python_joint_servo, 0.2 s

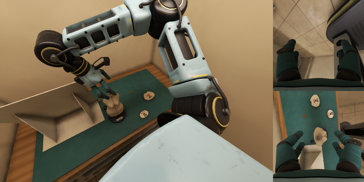R joints 127 29 -113 107 -65 102 91, 397 -161 1168, -6 -41 -91, -93 36 -10, 80, tips 19 -47 131, 19 49 131, -19 49 131, -19 -49 131. L joints -7 20 -82 23 -85 21 -60, -79 290 504, -42 -13 -90, 62 -76 -19, 112, tips 19 66 131, 19 -66 131, -19 -66 131, -19 66 131. Torso joints 783. Base. Head -46 50. Camera 105 -52 1479, 44 -46 -77, -72 -70 0
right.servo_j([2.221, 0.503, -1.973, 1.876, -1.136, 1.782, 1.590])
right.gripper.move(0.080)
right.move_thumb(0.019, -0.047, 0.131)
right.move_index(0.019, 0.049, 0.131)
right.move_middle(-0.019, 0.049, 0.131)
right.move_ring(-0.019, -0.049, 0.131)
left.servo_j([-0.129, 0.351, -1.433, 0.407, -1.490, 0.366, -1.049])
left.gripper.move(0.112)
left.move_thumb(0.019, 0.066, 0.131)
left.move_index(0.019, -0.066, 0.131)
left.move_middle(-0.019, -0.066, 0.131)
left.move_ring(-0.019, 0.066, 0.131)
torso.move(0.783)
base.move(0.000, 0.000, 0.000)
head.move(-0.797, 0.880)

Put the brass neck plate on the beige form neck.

right.servo_j([2.230, 0.624, -2.039, 1.953, -1.106, 1.772, 1.739])
right.gripper.move(0.056)
right.move_thumb(0.019, -0.032, 0.116)
right.move_index(0.019, 0.036, 0.119)
right.move_middle(-0.019, 0.035, 0.118)
right.move_ring(-0.019, -0.036, 0.119)
left.servo_j([-0.129, 0.355, -1.438, 0.415, -1.495, 0.365, -1.038])
base.move(0.000, 0.000, -0.001)
